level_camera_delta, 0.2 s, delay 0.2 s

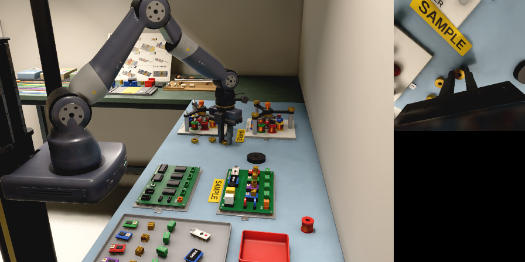R 87 525 1228, 0 100 0, 77 0 -64, 24. Base. Camera 540, -1 37 93, 100 3 0

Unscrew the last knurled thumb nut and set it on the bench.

R500501500500500500515 B500500500
